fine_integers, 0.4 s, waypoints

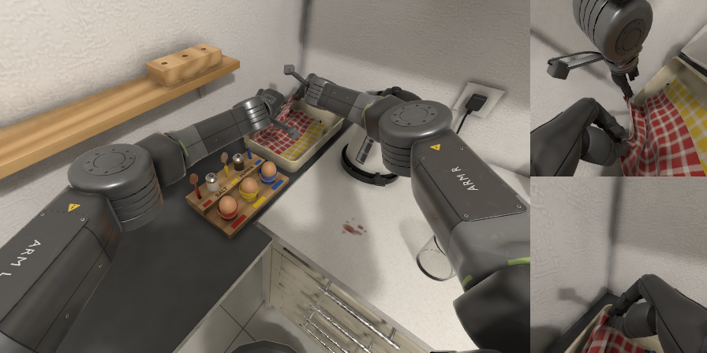R 819 -290 106, 59 22 -78, 69 -63 35, 0, tips 15 38 125, 23 48 125, 8 49 126, -10 43 56, -22 42 51. L 707 -167 107, 54 -6 -84, -66 59 -47, 0, tips 15 -35 125, 22 -47 125, 6 -45 125, -10 -43 56, -22 -42 51. Base. Head -11 46. Camera 81 -18 522, 67 -14 -73, -20 -98 0
81939,-28952,10587,25786,13092,10115,0,1452,3767,12539,2302,4805,12500,809,4860,12633,-1046,4267,5589,-2210,4186,5075,70684,-16709,10738,-11631,23511,-4247,0,1549,-3489,12465,2180,-4693,12457,551,-4507,12469,-996,-4313,5569,-2184,-4163,5101,0,0,0,-1994,8010

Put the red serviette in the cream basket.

80206,-30375,10197,26147,13858,7240,0,1691,6322,11559,2003,3757,12049,459,3736,11987,-1068,4292,5581,-2155,4144,5128,68964,-18125,10381,-11954,23954,-4202,0,1743,-5728,11613,1999,-3808,12102,504,-3755,12036,-1008,-4340,5549,-2140,-4144,5146,1,0,0,-2005,8030
